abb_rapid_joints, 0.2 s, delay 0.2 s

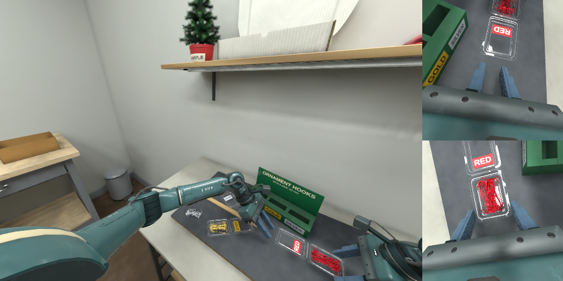R joints 54 57 -63 104 -90 67 -41, 456 -188 73, 9 49 -87, 98 -18 0, 67. L joints 55 24 -63 76 -84 68 -64, 494 -1 54, -13 -70 -70, -98 18 0, 28. Torso joints 436. Base. Camera 112 40 548, 82 40 -41, 44 -90 0
T_ROB_R: MoveAbsJ [53.5,56.8,-62.9,104.1,-90.5,67.0,-40.8], vmax, fine, tool0;
T_ROB_R: g_MoveTo 67.4;
T_ROB_L: MoveAbsJ [54.9,24.3,-63.0,76.4,-83.5,68.3,-63.8], vmax, fine, tool0;
T_ROB_L: g_MoveTo 28.3;
Set_torso [435.9];
Set_base [0.0,0.0,0.0];

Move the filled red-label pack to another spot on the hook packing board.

T_ROB_R: MoveAbsJ [53.6,56.9,-62.9,104.2,-90.6,67.0,-40.8], vmax, fine, tool0;
T_ROB_R: g_MoveTo 64.5;
T_ROB_L: MoveAbsJ [53.7,23.6,-63.7,75.9,-84.4,66.9,-64.3], vmax, fine, tool0;
Set_base [-0.2,0.0,0.0];
